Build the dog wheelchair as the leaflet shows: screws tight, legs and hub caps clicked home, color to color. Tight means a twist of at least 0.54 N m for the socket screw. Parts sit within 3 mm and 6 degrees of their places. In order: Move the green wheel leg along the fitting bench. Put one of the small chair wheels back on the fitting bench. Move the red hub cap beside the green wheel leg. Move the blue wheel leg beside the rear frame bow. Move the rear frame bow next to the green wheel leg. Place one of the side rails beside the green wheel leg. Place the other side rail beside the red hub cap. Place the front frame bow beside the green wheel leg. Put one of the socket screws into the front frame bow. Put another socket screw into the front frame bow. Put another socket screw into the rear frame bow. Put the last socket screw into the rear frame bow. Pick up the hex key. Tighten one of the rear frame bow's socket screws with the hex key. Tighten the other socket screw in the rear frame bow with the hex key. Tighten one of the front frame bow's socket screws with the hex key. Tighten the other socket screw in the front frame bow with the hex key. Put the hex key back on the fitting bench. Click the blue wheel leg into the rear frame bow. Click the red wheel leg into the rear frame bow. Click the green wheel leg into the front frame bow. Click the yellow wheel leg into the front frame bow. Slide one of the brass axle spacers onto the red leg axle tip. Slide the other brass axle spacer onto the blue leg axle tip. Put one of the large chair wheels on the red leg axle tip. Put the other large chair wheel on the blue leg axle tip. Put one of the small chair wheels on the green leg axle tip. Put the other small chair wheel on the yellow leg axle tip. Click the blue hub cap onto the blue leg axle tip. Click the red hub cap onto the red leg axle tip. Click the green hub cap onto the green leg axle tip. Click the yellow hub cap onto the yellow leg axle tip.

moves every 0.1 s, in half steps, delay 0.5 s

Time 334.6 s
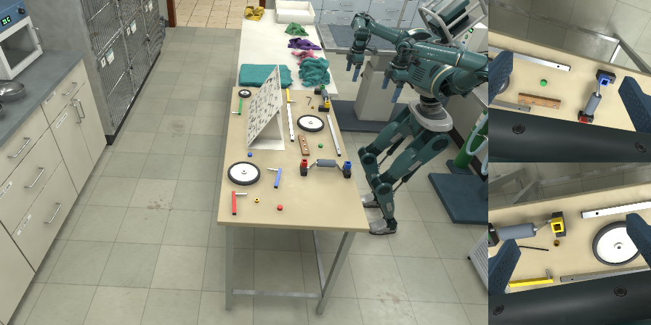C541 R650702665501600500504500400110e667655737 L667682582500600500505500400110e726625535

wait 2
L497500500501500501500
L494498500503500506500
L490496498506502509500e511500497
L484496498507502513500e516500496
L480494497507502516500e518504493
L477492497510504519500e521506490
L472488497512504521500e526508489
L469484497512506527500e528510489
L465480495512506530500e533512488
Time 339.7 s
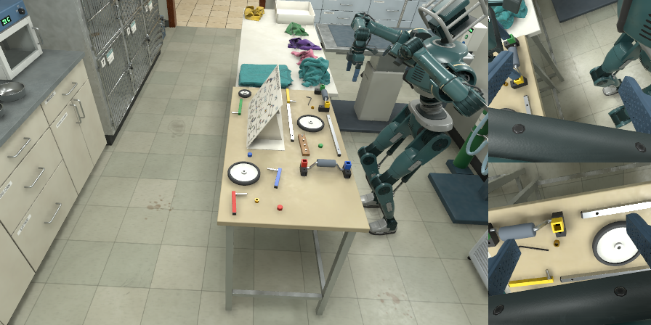C541 R649702665501600500504500400110e667655737 L677666617509575566577537448110e714652525

L463502436453506526500e507466513
L467494440457506522500e507468513
L471488444460504519500e507470513
L478484452464502515500e506476511
L484484457470500512500e507480510
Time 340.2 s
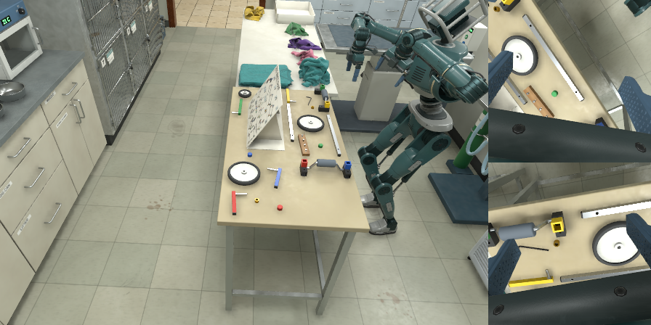C541 R649702665501600500504500400110e667655737 L666673601489596525559527424110e714641529

L486484463476500510500e507484507
L489486472480500508500e506486506
L492488477484500507500e506488506
L495492486490500504500
hold
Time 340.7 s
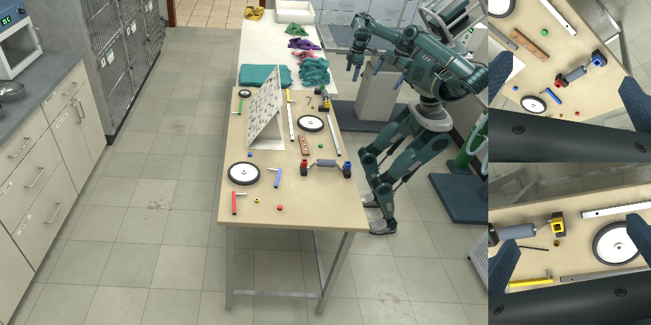C541 R650702665501600500504500400110e667655737 L659670587473596492554508416110e716634532

hold
L500500500
hold
hold
hold
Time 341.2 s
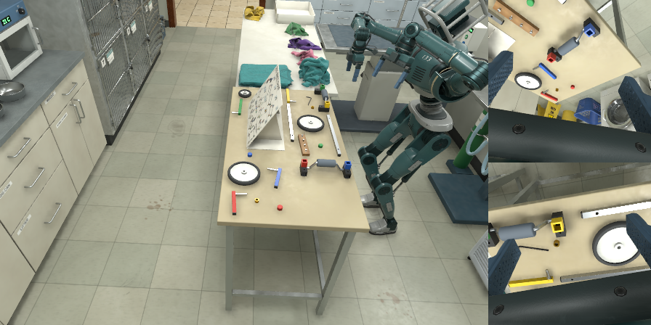C541 R649702665501600500504500400110e667655737 L657667582469593480553500415110e717632533

B500501500
B500503500
B501506500
B501508500
B501509500
B501510499
B502512499
B502514500
B502516500
B502518499
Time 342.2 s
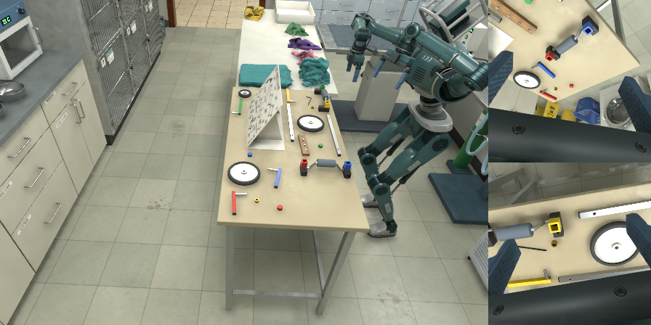C541 R649702662501600500504500400110e667655734 L657667579469593480553500415110e717632530

B502520499
B503521500
B503523500
B503524499
B503525499
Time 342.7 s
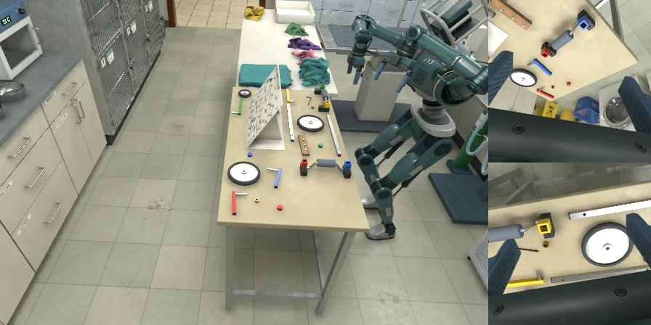C541 R649702655501600500503500400110e667655726 L656667572469593480553500415110e716632522

B504527499
B504529499
B504530499
B504531499
B504532499
